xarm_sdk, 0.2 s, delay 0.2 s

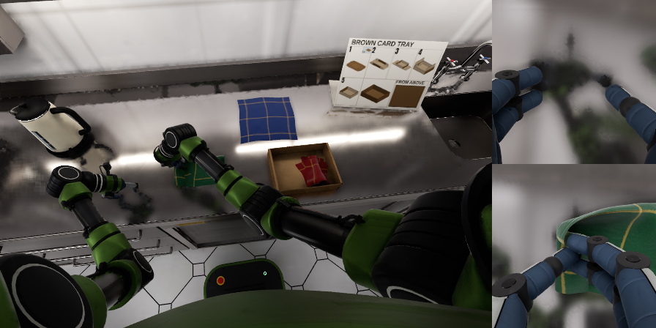R 565 205 69, 21 2 -98, 14 -99 1, 0, tips 0 -5 145, 12 3 147, -12 1 146. L 491 412 28, 18 1 -98, 9 -100 0, 58, tips 0 38 146, 12 -37 146, -12 -36 146. Base. Camera 99 -7 847, 48 -7 -88, -15 -99 0
right.set_servo_cartesian([565.3, 204.9, 69.1, 179.2, -12.4, 8.3])
right.set_gripper_position(0)
right.move_thumb(0.0, -4.9, 144.9)
right.move_index(11.5, 2.9, 147.0)
right.move_middle(-11.5, 1.4, 146.4)
left.set_servo_cartesian([490.8, 412.2, 28.0, 179.8, -10.4, 5.0])
left.set_gripper_position(388)
left.move_thumb(0.0, 38.0, 145.6)
left.move_index(11.5, -36.8, 146.4)
left.move_middle(-11.5, -36.4, 146.4)
base.move(0.0, 0.0, 0.0)

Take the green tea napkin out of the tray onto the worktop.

right.set_servo_cartesian([568.5, 218.1, 86.7, 183.2, -9.7, -6.1])
right.move_thumb(0.0, 25.0, 125.0)
right.move_index(11.5, -21.7, 132.4)
right.move_middle(-11.5, -22.5, 132.6)
left.set_servo_cartesian([493.4, 412.1, 36.4, 179.9, -11.2, 5.6])
left.set_gripper_position(389)
left.move_thumb(0.0, 38.3, 145.6)
left.move_index(11.5, -36.6, 146.4)
left.move_middle(-11.5, -36.7, 146.4)
